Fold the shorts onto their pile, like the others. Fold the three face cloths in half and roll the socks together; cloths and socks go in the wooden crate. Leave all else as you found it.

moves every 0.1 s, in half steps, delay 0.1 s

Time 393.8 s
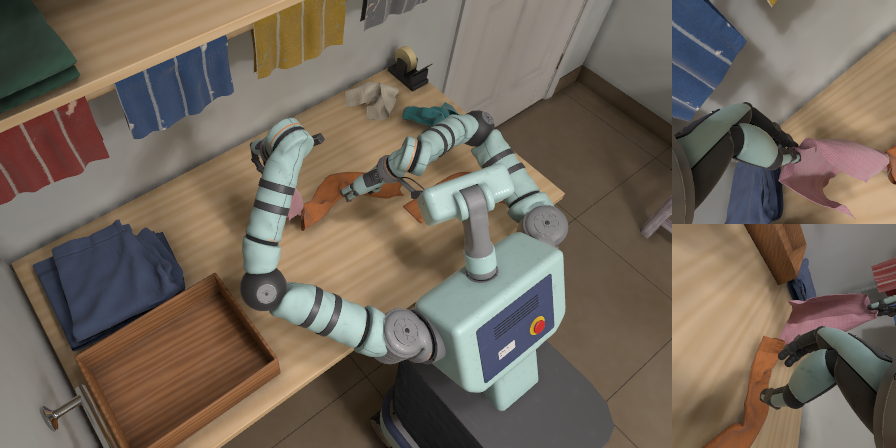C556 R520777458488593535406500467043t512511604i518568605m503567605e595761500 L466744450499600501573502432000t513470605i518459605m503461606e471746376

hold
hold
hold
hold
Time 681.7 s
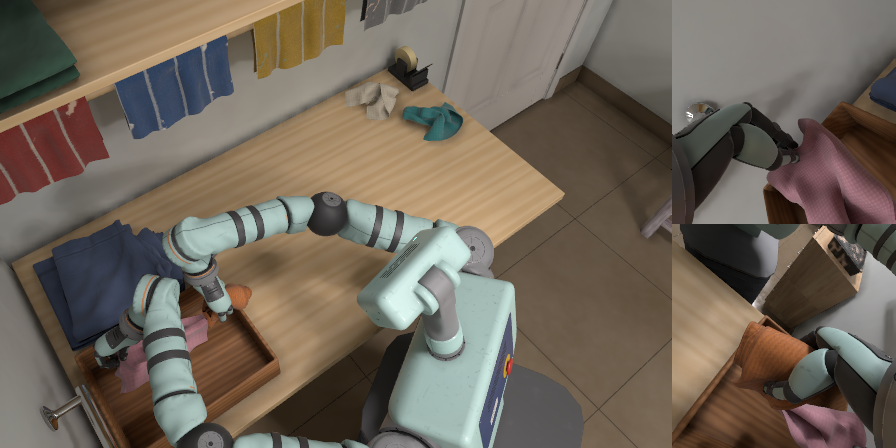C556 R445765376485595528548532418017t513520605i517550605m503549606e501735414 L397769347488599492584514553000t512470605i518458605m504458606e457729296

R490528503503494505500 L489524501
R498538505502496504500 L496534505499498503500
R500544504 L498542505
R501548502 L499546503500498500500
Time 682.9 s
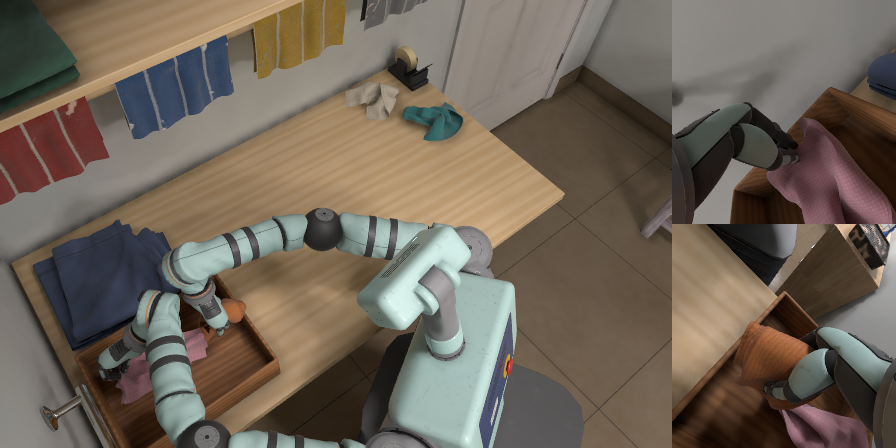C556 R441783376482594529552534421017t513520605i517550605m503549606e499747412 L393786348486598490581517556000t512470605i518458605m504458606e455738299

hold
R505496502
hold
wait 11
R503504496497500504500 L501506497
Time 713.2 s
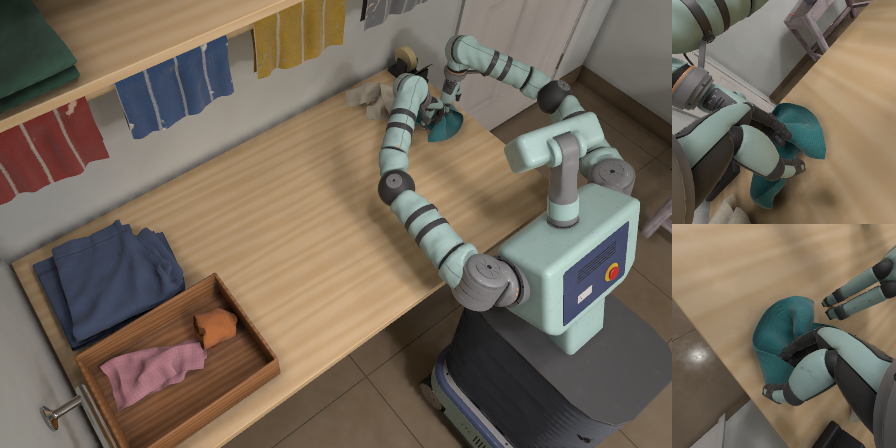C556 R594804566534587537442550436031t513517604i518562605m504561605e656770539 L573799540500600500421500439030t513482605i518439605m504440605e542771457

R499498498t500503500i500497500m499498500
R500500500t500505500i500495500m499496500
Rt500505500i500495500m500496500
Rt500504500i500495500m500496500
Rt500504500i500495500m500496500
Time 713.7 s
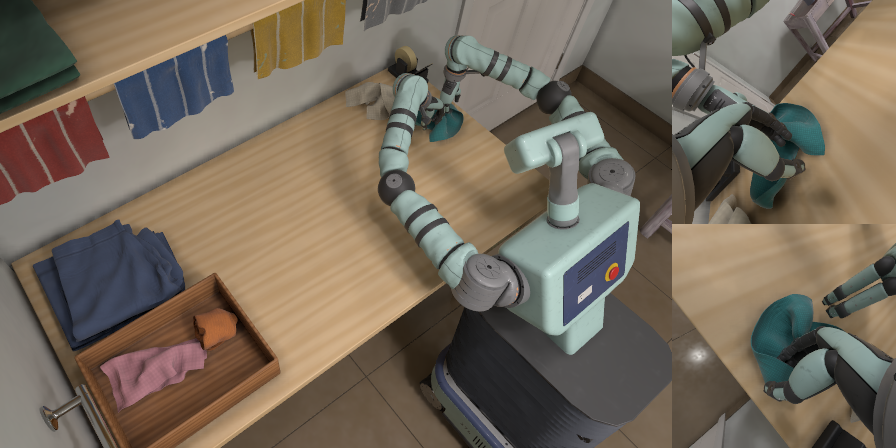C556 R593805566534587537442550436024t513521604i518557605m503558605e656771539 L573799540500600501421500439030t513482605i518439605m504440605e542771457

R500496496500502500500i500495500m500496500
Rt500504500i500495500m500495500
R501496497t500504500i500495500m500495500
Rt500504500i500495500m500495500
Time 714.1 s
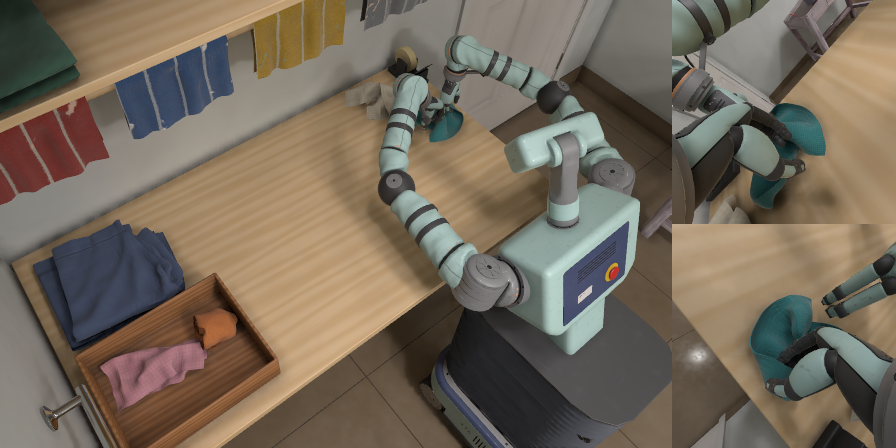C556 R593805566534587537441550436014t513525604i518552605m503553605e656771539 L573799540500600501421500439030t513482605i518439605m504440605e542771457

Rt500504500i500494500m500495500
Rt500504500i500494500m500495500
Rt500504500i500494499m500495500
Rt500504500i500493498m500495500
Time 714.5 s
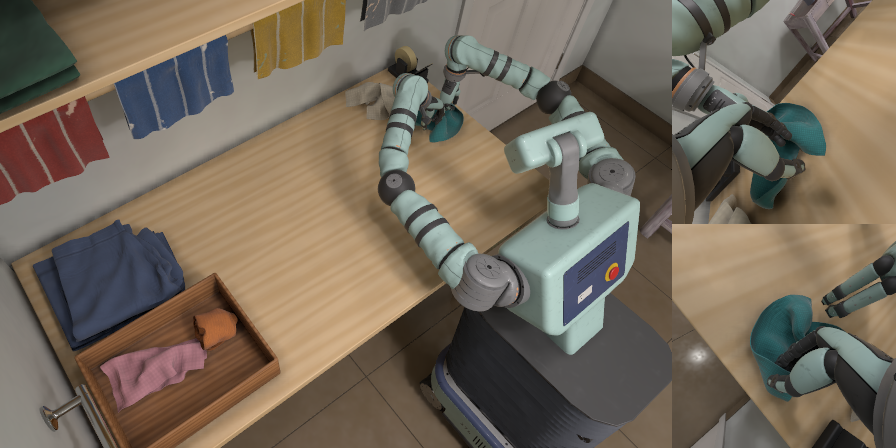C556 R593805566534587537441550436003t513530604i518545606m503547605e656771539 L573799540500600501421500439030t513482605i518439605m504440605e542771457

Rt500505500m500495500
Rt500506500m500494500
hold
Rt501515495i499491497m501495498
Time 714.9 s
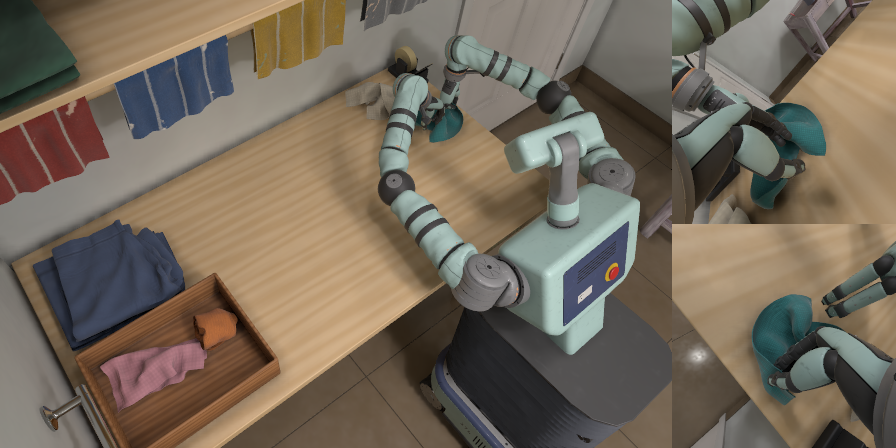C556 R593805566534587537441550436000t513531606i518543605m503542606e656771539 L573799540500600501421500439030t513482605i518439605m504440605e542771457

Rt503529487i497482492m501491494
Rt505538478i496475486m502487491
Rm500486491
hold
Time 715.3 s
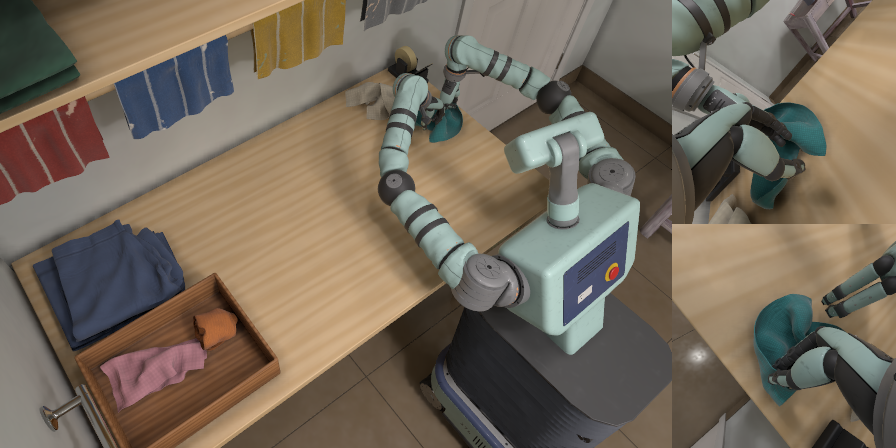C556 R593805566534587537441550436000t513533605i518540605m505541606e656771539 L573799540500600501421500439030t513482605i518439605m504440605e542771457

hold
L512502496500502500500
L523506497
L528512497502504499500
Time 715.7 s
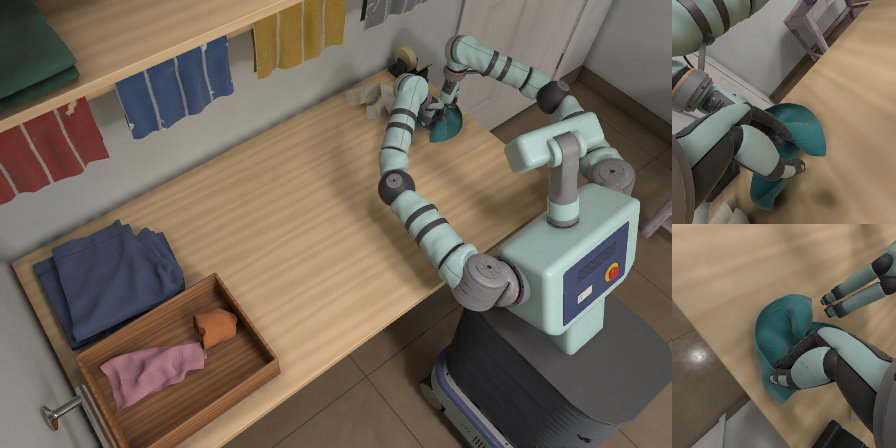C556 R593805566534587537441550436000t513534605i518540605m504541606e656771539 L574799540500600500420500439030t513482605i518439605m504440605e543771458

L525518496501504497500
L518522495501504497500
L512524496
L508524498
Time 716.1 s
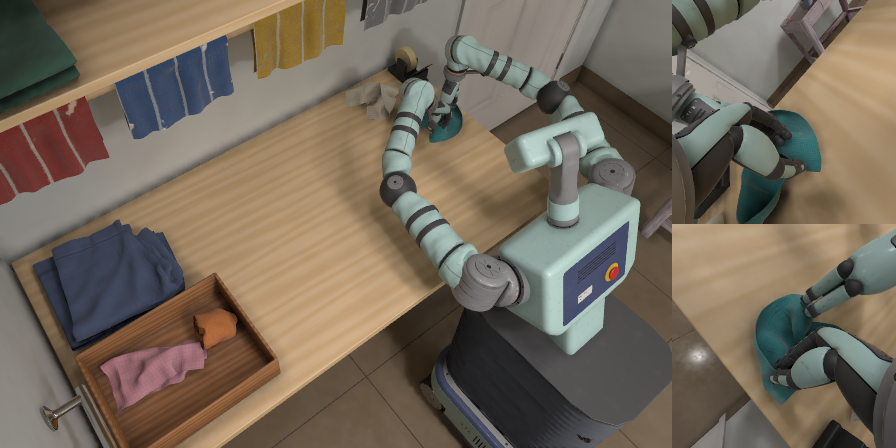C556 R593805566534587537441550436000t513534605i518540605m504541606e656771539 L580803540501600501419501442030t513482605i518439605m504440605e544774458

L505522497
hold
L500500496
hold
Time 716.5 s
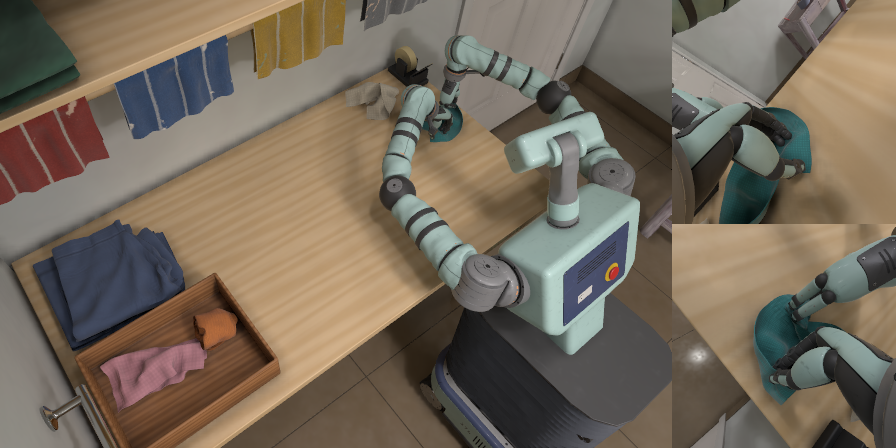C556 R593805566534587537441550436000t513534605i518540605m504541606e656771539 L581808540501600501418502442030t513482605i518439605m504440605e544777458

hold
L501498497
L501502497
L500506496
L500502496
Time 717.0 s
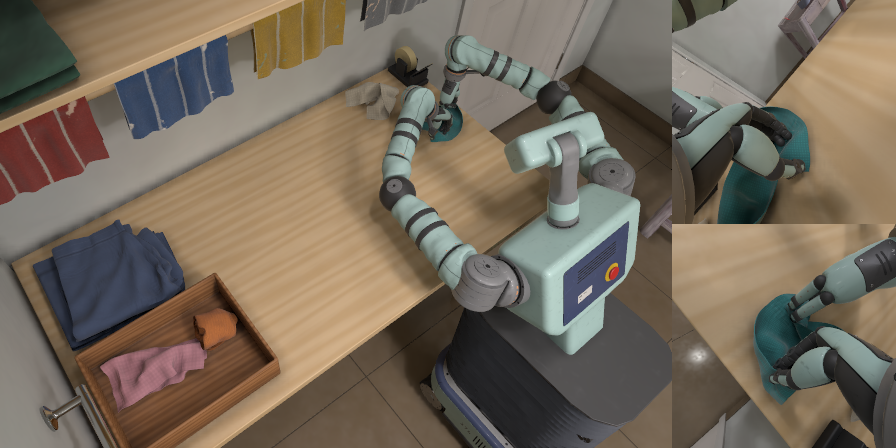C556 R593805566534587537441550436000t513534605i518540605m504541606e656771539 L581809540502600501419502442030t513482605i518439605m504440605e544778458

hold
hold
L501498497
L501500497
L500500496
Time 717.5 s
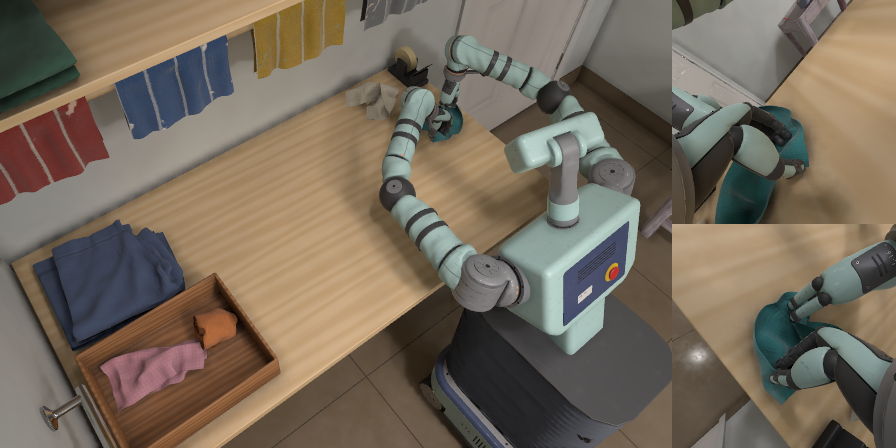C556 R593805566534587537441550436000t513534605i518540605m504541606e656771539 L581810540502600501419502442030t513482605i518439605m504440605e544778458

L500500496
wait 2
L501498497
hold
Lm499499500
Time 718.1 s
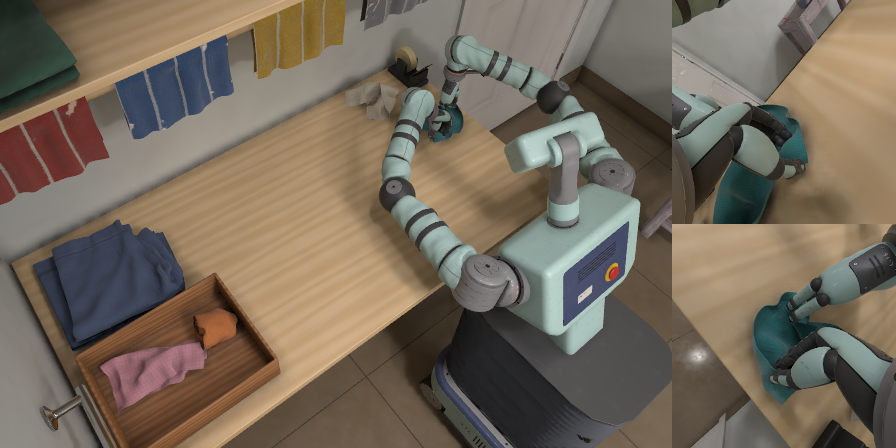C556 R593805566534587537441550436000t513534605i518540605m504541606e656771539 L581810540502600501419502442030t513482605i517439605m504440605e544779458

hold
L500498496t500497500i500502500m500501500
Lt500495500i500505500m500504500
L501500497t500495500
L501502497t500495500i500505500m500504500
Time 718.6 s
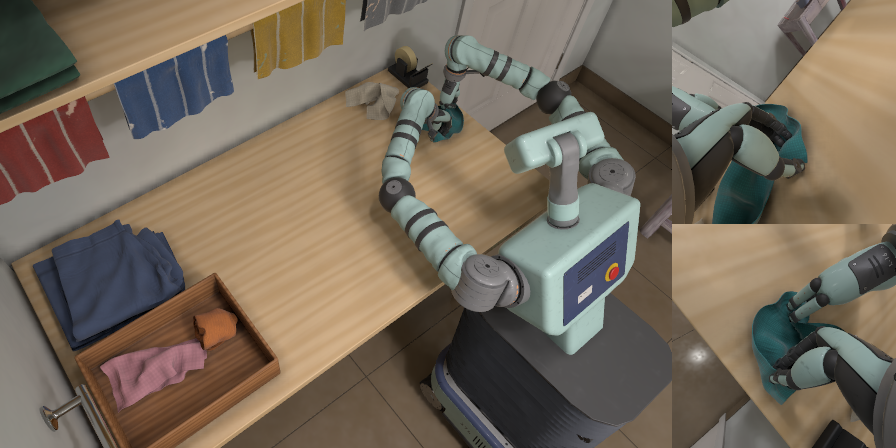C556 R593804566534587537441550436000t513534605i518540605m504541606e656771539 L581811540501600501419502442027t512480605i517441605m503441605e544779458

Lt500494500i500505500m500504500
Li500505500m500504500
Lt500493499i500505500m500504500
Lt500492499i500505500m500504500
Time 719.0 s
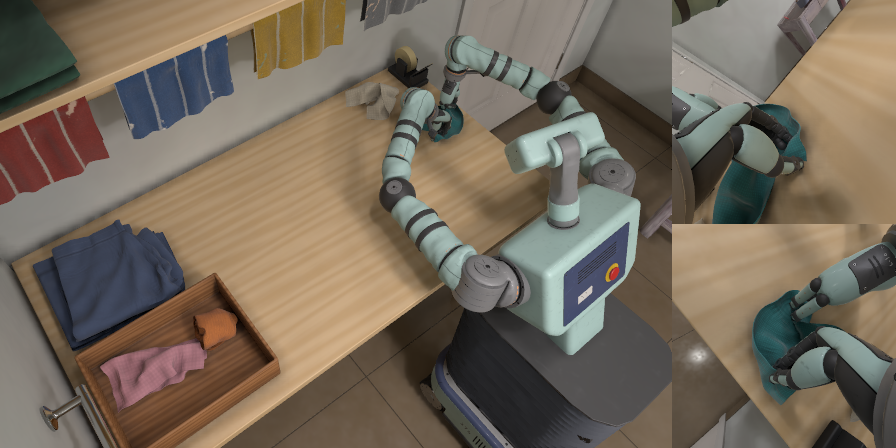C556 R593804566534587537441550436000t513534605i518540605m504541606e655771539 L581810540501600501419502442019t512478605i517447605m503446605e544779458

Lt500492499i500505500m500505500
Li500506500m500505500
Lt501494500i500506500m500505500
Lt500495500i500506499m500505500
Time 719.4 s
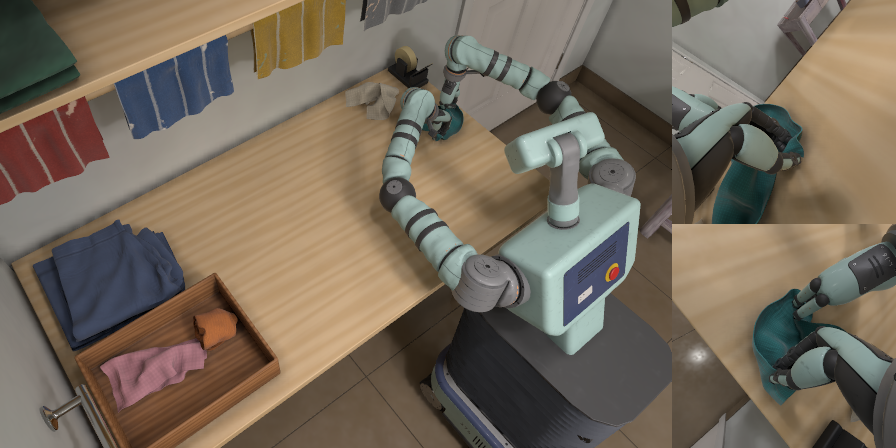C556 R593805566534587537441550436000t513534605i518540605m504541606e655771539 L581811540501600501419502442007t512471605i517453606m503451605e544779458

Lt500495500i500507498m500505500
L498504496t500494499i500506498m500505500
Lt500493500m500505500
Lt500498500i500501500m500505500
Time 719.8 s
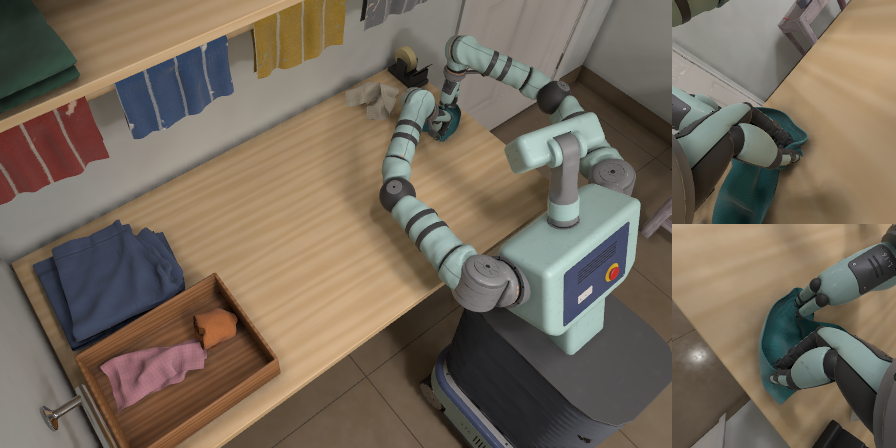C556 R594804566534587537441550436000t513534605i518540605m504541606e655771539 L581810540502600501419502442000t512468605i518456606m503456605e544779458

Lt501491497i499506498m501503498
L498504496t503476490i498516493m501508495
Lt505465481i497523488m501512493
L499502498t506462478i497525486m501513493
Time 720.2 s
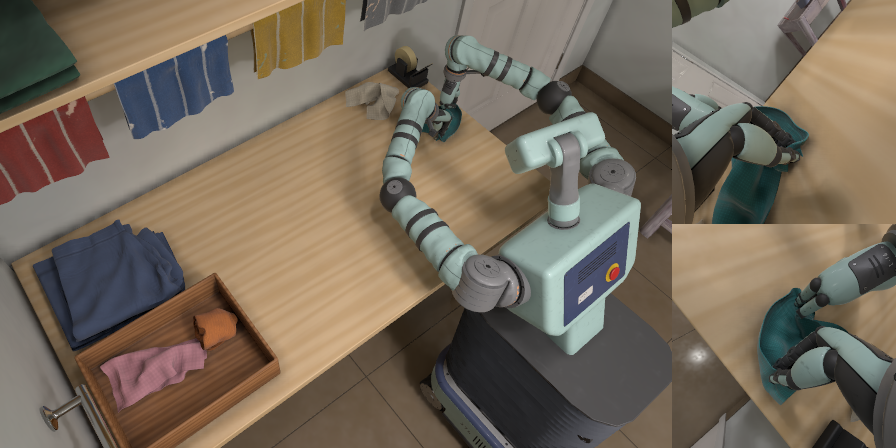C556 R594805566534587537441550436000t513534605i518540605m504541606e655771539 L581810540501600501419502442000t512468606i518457606m503458605e544779458

L499502498
Lt505464479
hold
hold
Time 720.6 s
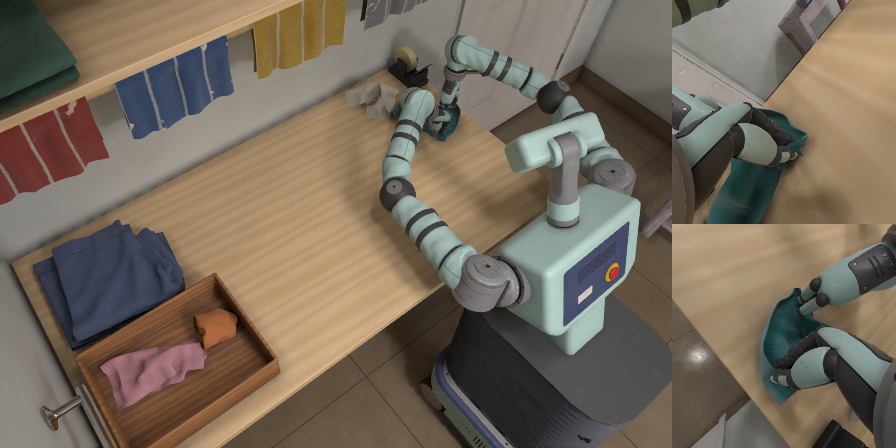C556 R594804566534587537441550436000t513534605i518540605m504541606e655771539 L581810540502600501419502442000t512466605i518458605m504458605e544779458

hold
R501490497497506504500 L494494489500496500500
R503482496495512507500 L488484481500490500500
R503476494494514510500 L485474476500488500500
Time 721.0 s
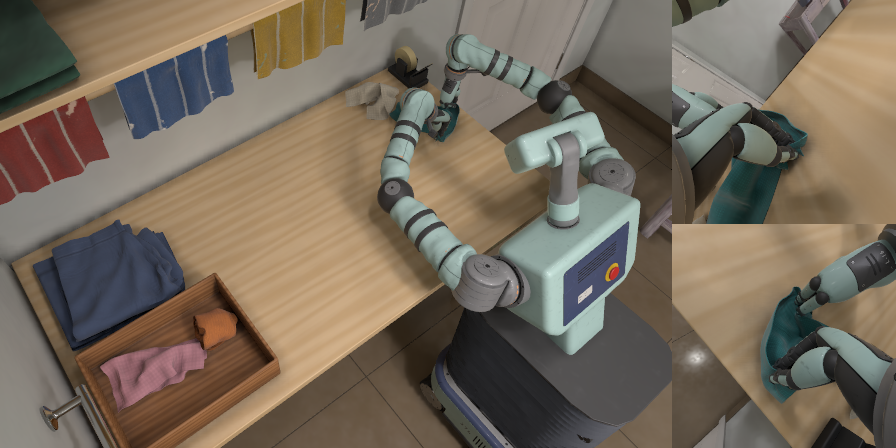C556 R594804566534588534438548437000t513534605i518540605m504541606e656770539 L580810539501600501420502440000t513466605i518458605m504458605e543779457

R505476493492516511500 L484470474500488500500
R505476493491518509500 L484470474500488500500
R503476494491520509500 L481470476500486500500
R506476495492522511500 L477472478500484500500
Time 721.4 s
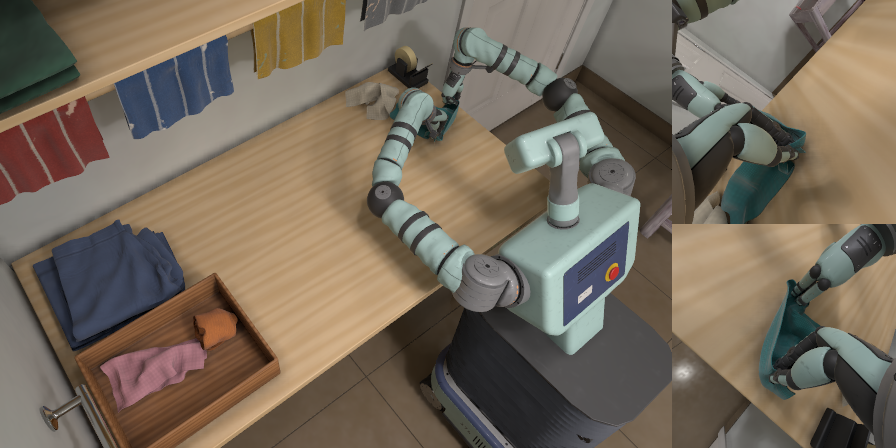C556 R594799564531592525428539443000t513534605i518540605m504541606e659769540 L576804534501600502426502433000t513466605i518458606m504459605e536776452

R505478493493524513500 L476474476498484501500
R503478489495526512500 L475474477498484501500
R502478486497528511500 L472474476500484500500m501512493
R498480483498530513500 L471476475498484501500
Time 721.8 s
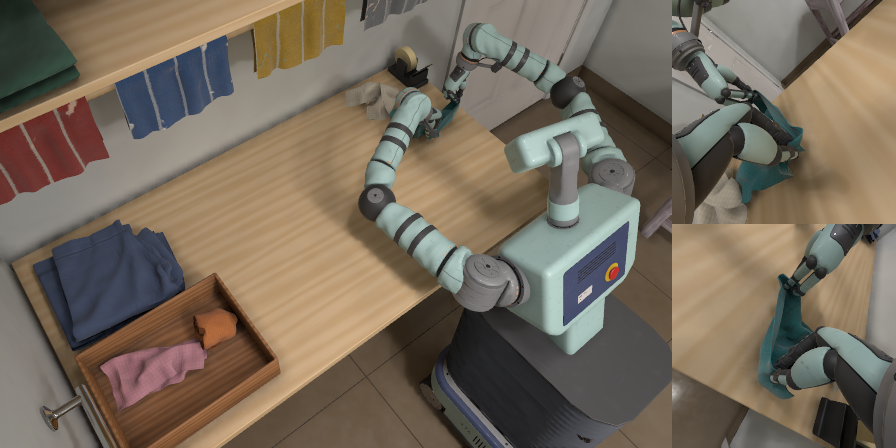C556 R594795562526595515415530457000t513534605i518541605m504540606e665768541 L571798530501600502436502424000t513466605i518456606m504459605e530772447

R496480479498530513500 L471478475498484501500
R492480477495530512500 L470478477498484501500
R490482476496530513500 L467478476498482501500
R487482475498532513500m501487492 L467478476498482501500
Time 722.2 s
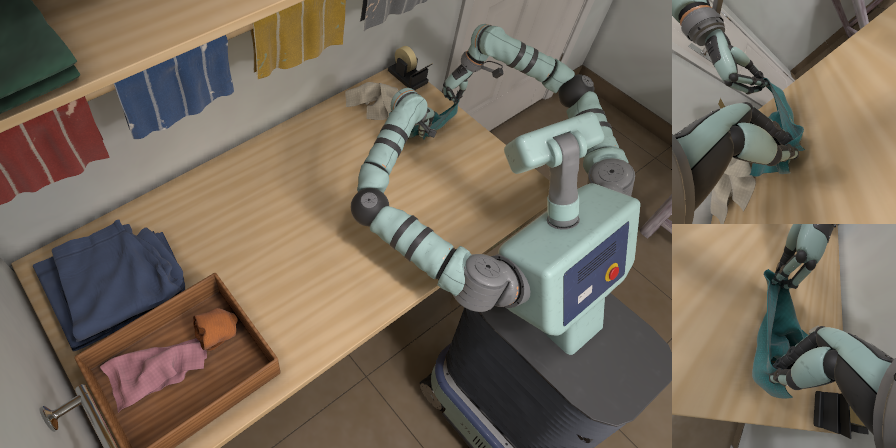C556 R592791557519598506405520477000t513535605i518541605m504540606e670767542 L565794526500600501446501416000t514465605i518456606m503460605e526769442

R487480475498532513500 L468476478498482501500
R488478477498532513500 L468474478498482501500
R487478480498532510500 L470474477498484501500
R485478481499532507500 L468474478500484500500
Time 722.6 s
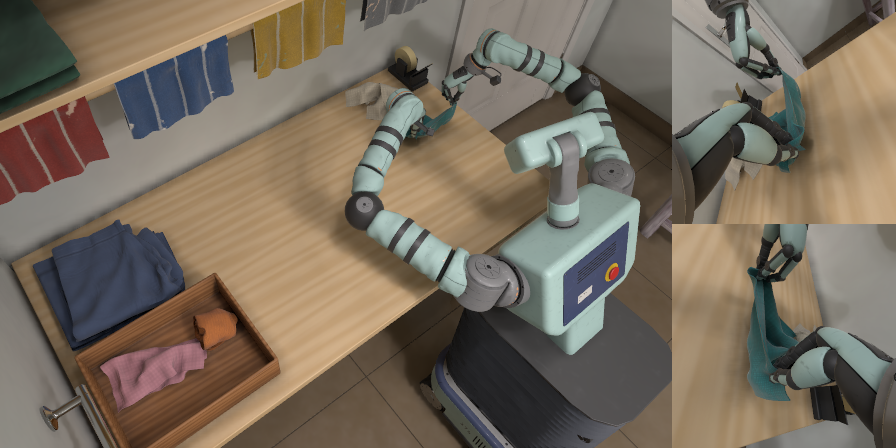C556 R588787552511599501401511501000t513535605i518541605m503539605e674766542 L558789522500600500459500409000t514465605i518456606m503460605e522764436

R485476481501532506500 L469476480500484500500
R485476481503532505500 L470476482499486503500
R485476481503532505500 L470476482499488503500
R486478482503530505500 L471476484500488500500
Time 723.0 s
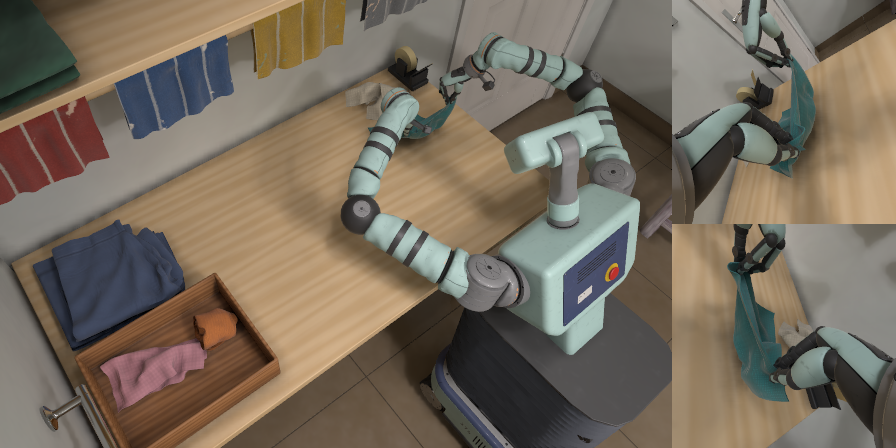C556 R584782547506600499404506526000t513535605i518542605m503539605e674762541 L552784518500600500470500405000t514465605i518456606m503460605e520761431

R485480483502528504500 L472476485500486500500
R485480485502526504500 L474478484498488501500
R488480486502524504500 L475480486498490501500
R488480486502524504500 L477480490501490502500
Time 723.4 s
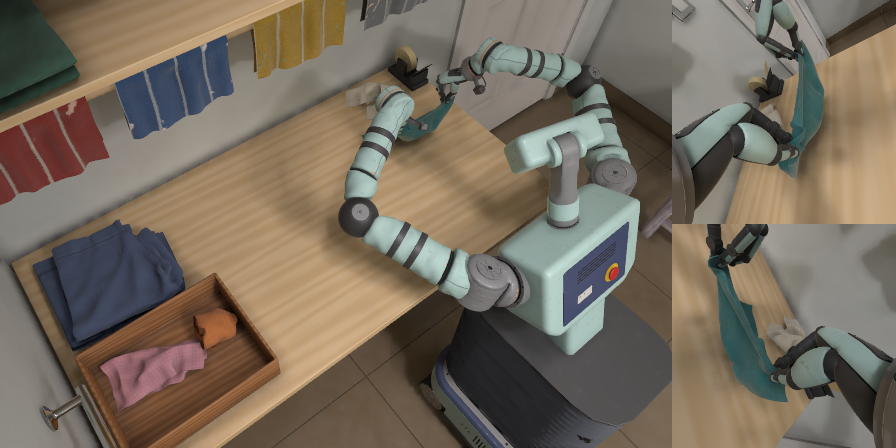C556 R580778544503600499411503545000t513535605i518542605m503539605e671757540 L546779515500600500479500402000t514464605i518456606m503460605e518758427

R489482488504522503500 L479482491501490502500
R490484489504518503500 L481484490498490501500
R491484491502516504500 L484484490498492501500
R497490495501510502500 L490488494
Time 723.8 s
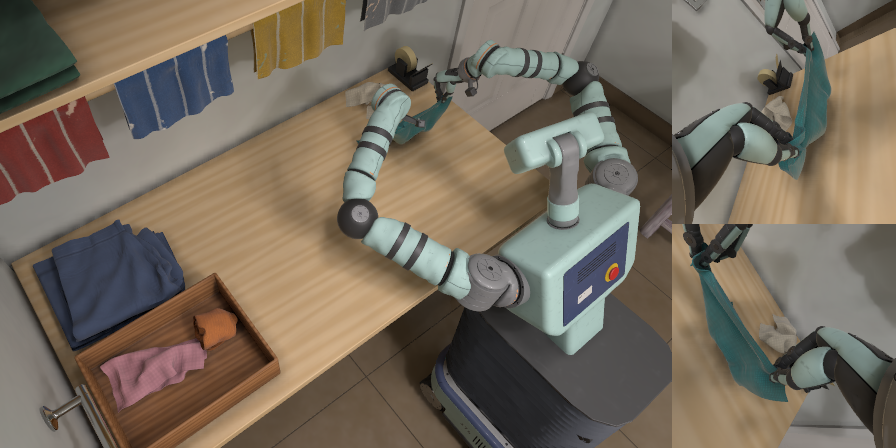C556 R577775541500600500419500558000t513535605i518542606m503539605e667753539 L542776514500600500486500401000t514464605i518456606m503460605e518755424

hold
hold
hold
R504490498 L500492496
R505474497e498478492 L502476495501500502500e506486499
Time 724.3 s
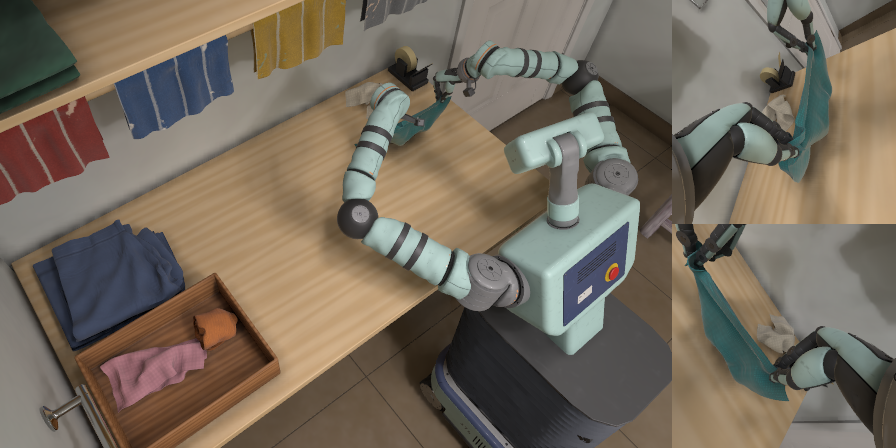C556 R577774541500600500420500560000t513535605i518542606m503539605e667752539 L542775513500600500487500401000t514464605i518456606m503460605e518755424

R505456497503500501500e503458485 L501456493e512468498
R506442495e501450481 L503442492501500502500e518460500
R507442496e497452481 L503442494501500502500e520460503
R504452503e498454483 L499450498e520462503
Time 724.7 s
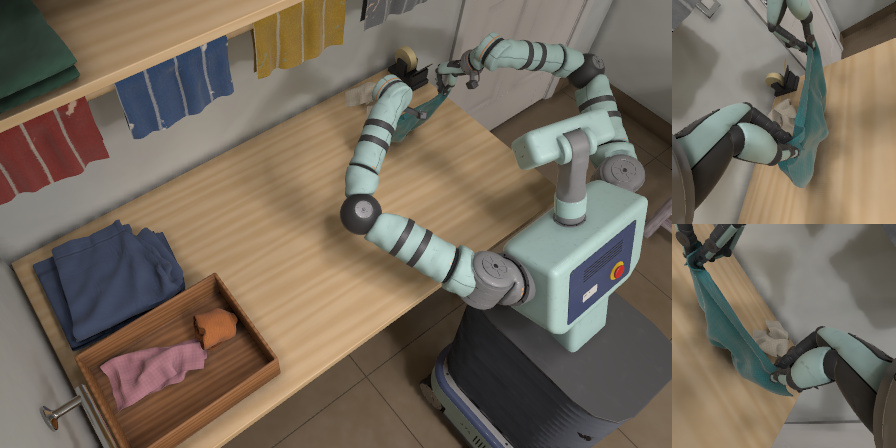C556 R577765540499600501420499560000t513535605i518542606m503539605e668743536 L542766512499600501487501401000t514464605i518456606m503460605e520748423

R500466504e497462486 L496466502e518468504
R500472504e497468486 L495472503e517472502
R500470504e497468486 L495470503e518472504
R502472504e494468485 L498472501e518474504
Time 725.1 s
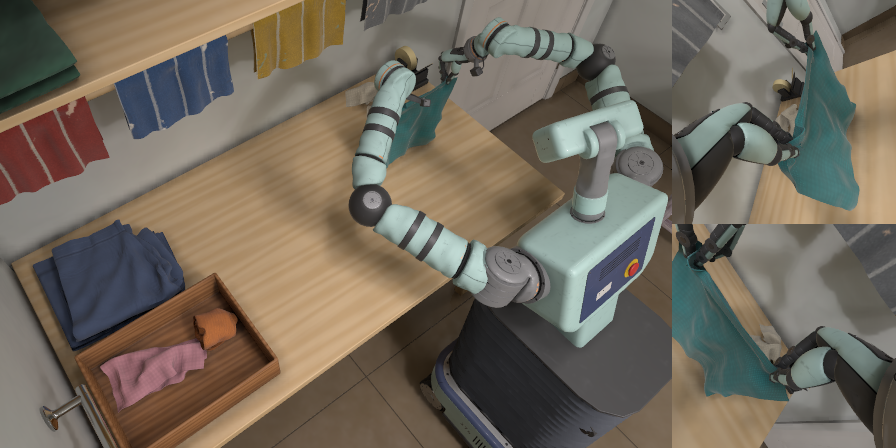C556 R577756540499600501420499560000t513535605i518542606m503539605e668733532 L542757513499600501487501401000t514464605i518456606m503460605e524739422

R502488504501500497500e494482489 L497488499497500499500e514486506
R500502504499502498500e491500496 L496502500e509502509
hold
hold
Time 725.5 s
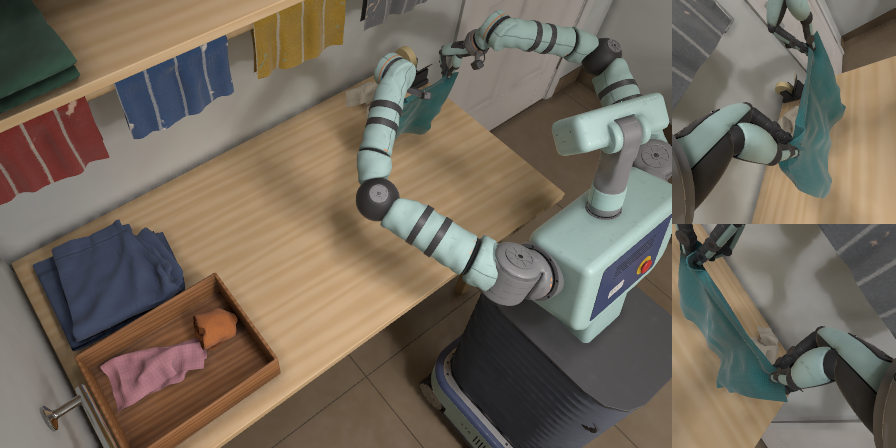C556 R577753540500600500421500561000t513535605i518542606m503539605e668728530 L542753513500600500487500401000t514464605i518456606m503460605e527735422

hold
L500494496
hold
hold
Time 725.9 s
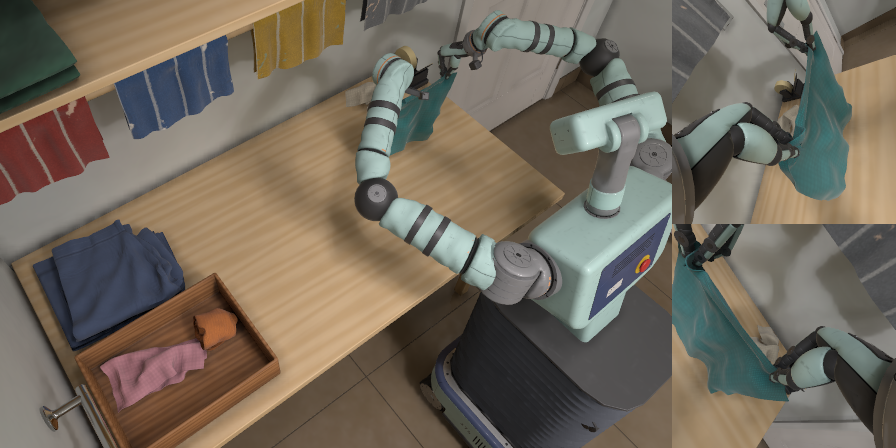C556 R576753541500600500421500561000t513535605i518542606m503539605e668728530 L541754514500600500487500401000t514464605i518456606m503460605e527735422

L499498498
hold
hold
hold
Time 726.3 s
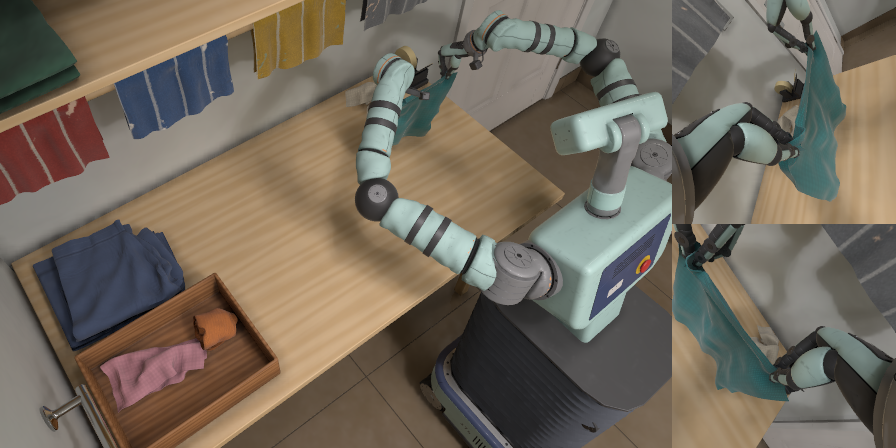C556 R577753540500600500421500561000t513535605i518542606m503539605e668728530 L541754513500600500487500401000t514464605i518456606m503460605e527735423

hold
hold
hold
hold
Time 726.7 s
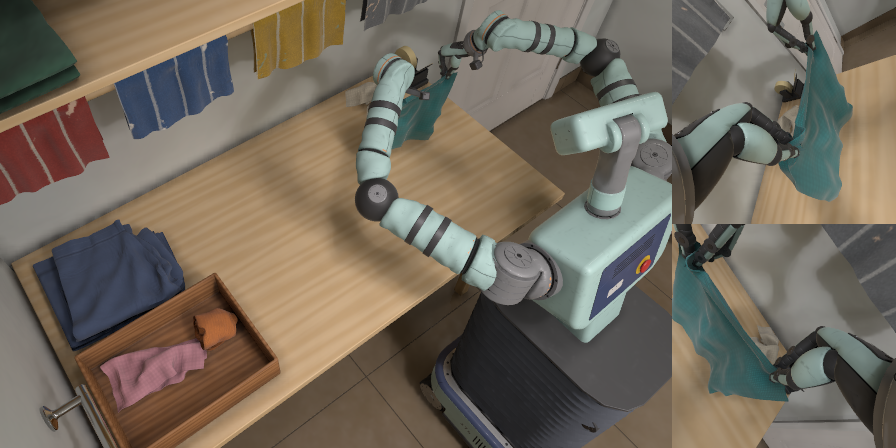C556 R577753540500600500421500561000t513535605i518542606m503539605e668728530 L542754513500600500487500401000t514464605i518456606m503460605e527735422

hold
hold
hold
hold
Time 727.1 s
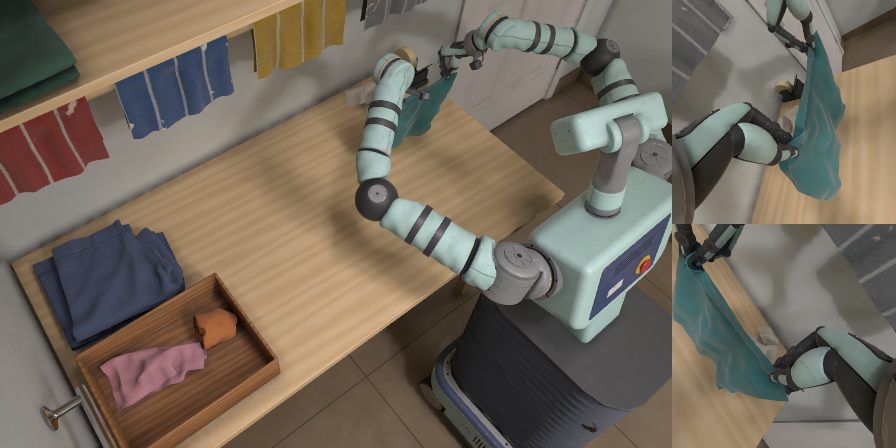C556 R577753540500600500421500561000t513535605i518542606m503539605e668728530 L542754513500600500487500401000t514464605i518456606m503460605e527735422

hold
hold
hold
hold
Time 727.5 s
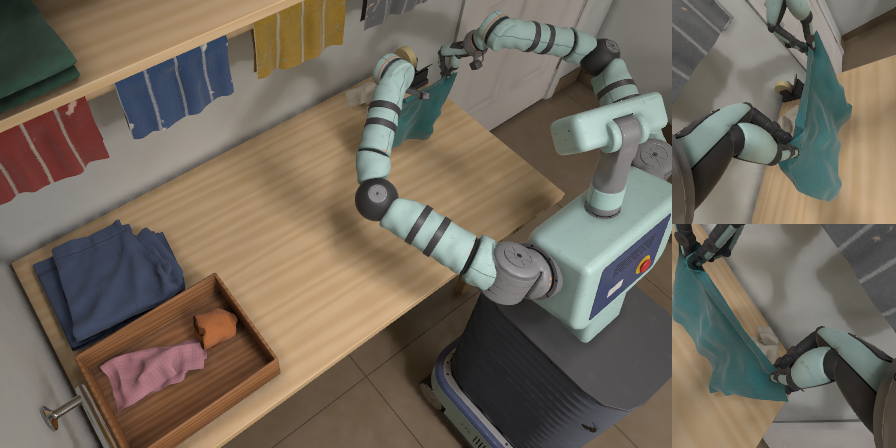C556 R577753540500600500421500561000t513535605i518542606m503539605e668728530 L542754513500600500487500401000t514464605i518456606m503460605e527735422

hold
hold
hold
hold
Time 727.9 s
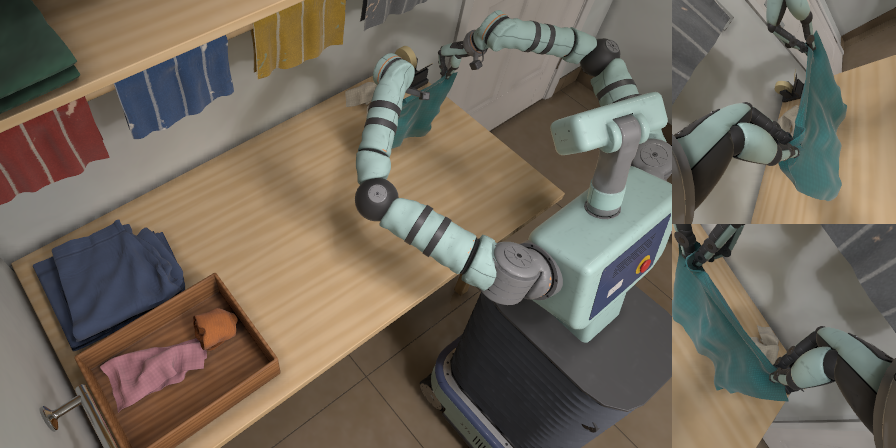C556 R577753540500600500421500561000t513535605i518542606m503539605e668728530 L542754513500600500487500401000t514464605i518456606m503460605e527735422

hold
hold
hold
hold
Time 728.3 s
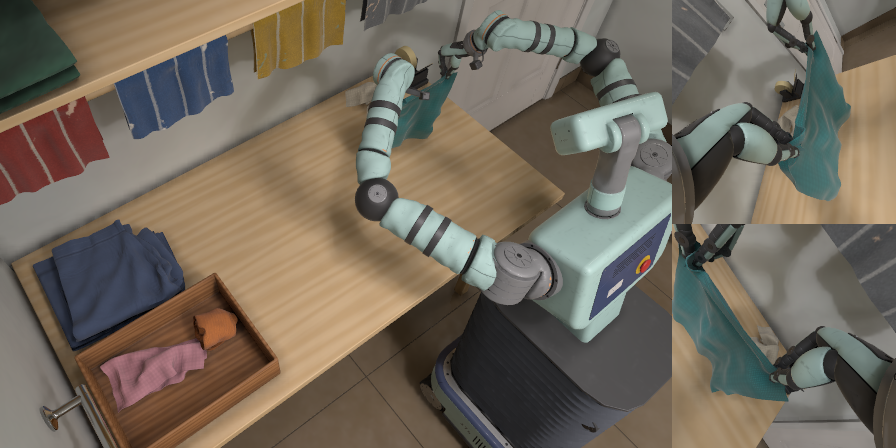C556 R577753540500600500421500561000t513535605i518542606m503539605e668728530 L542754513500600500487500401000t514464605i518456606m503460605e527735422

hold
hold
hold
hold
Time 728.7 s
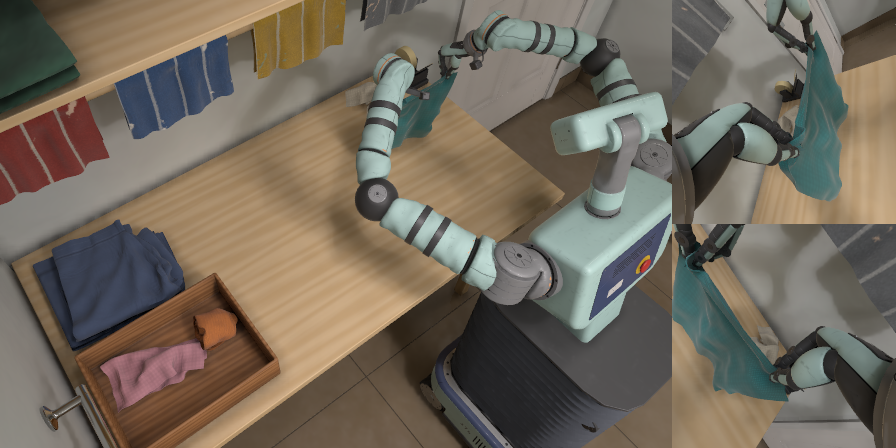C556 R577753540500600500421500561000t513535605i518542606m503539605e668728530 L542754513500600500487500401000t514464605i518456606m503460605e527735422

hold
hold
hold
hold
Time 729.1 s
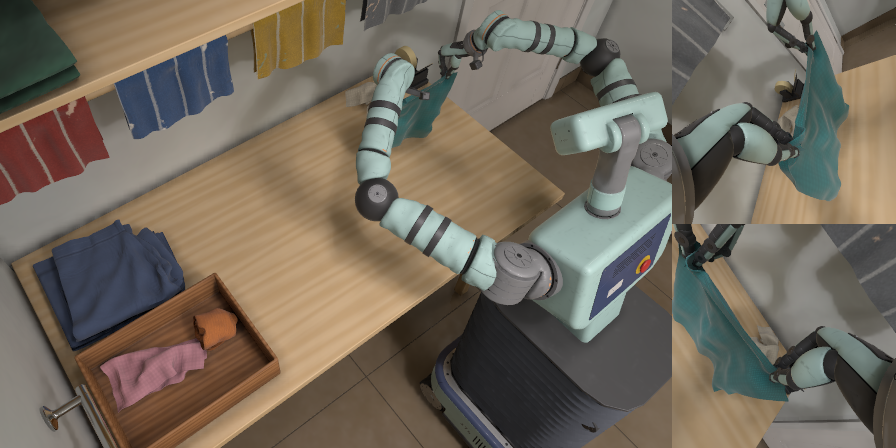C556 R577753540500600500421500561000t513535605i518542606m503539605e668728530 L542754513500600500487500401000t514464605i518456606m503460605e527735422

hold
R510508493 L504506491
R516518487 L510516484
R519524484502502499500 L511522478
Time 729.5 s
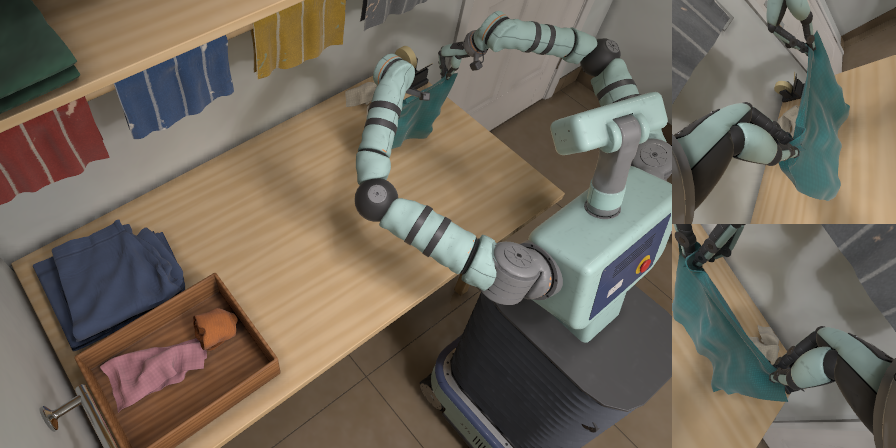C556 R577754540500600500421500561000t513535605i518542606m503539605e669729530 L542755513500600500487500401000t514464605i518456606m503460605e526735422

R519526481501504497500 L515524476
R521528480501504497500 L517526476
R522530477502504499500 L516530474500498500500
R525532474 L516532471
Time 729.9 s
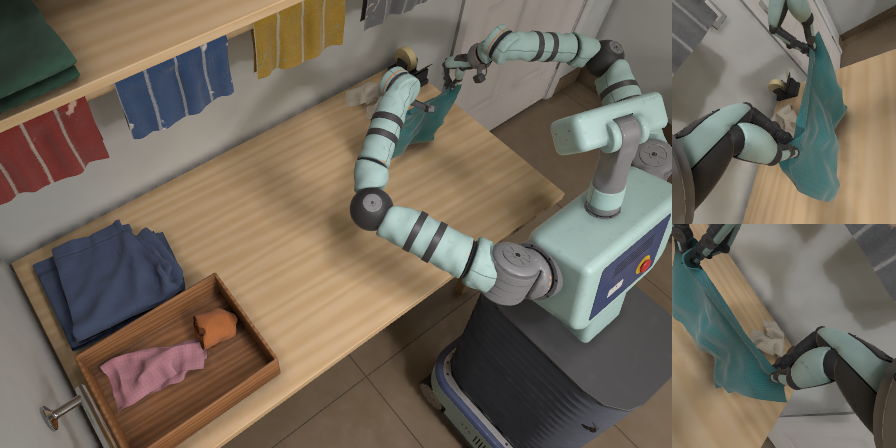C556 R581760536500600500422500563000t513535605i518542606m503539605e672730531 L545760508500600500487500401000t514464605i518456606m503460605e524738418

R526534473500502500500 L520534469
R528536472499504498500 L524536467
R529538469501504497500 L524538465
R528540467502504499500 L524538463
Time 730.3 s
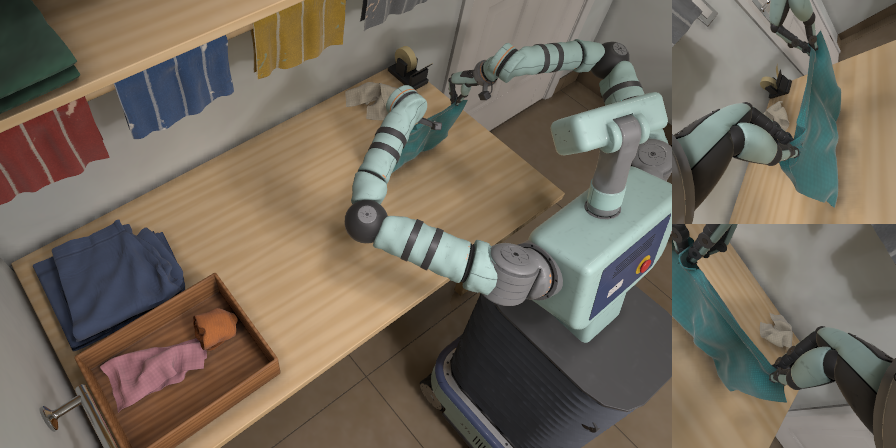C556 R585768529500600500424500565000t513535605i518542606m503539605e676732532 L550768502500600501488501401000t514464605i518456606m503460605e521742412

R530540466500504500500 L524540465
R532540465499504498500 L526540464
R532540465499504498500 L525540462
R530540466 L525542462
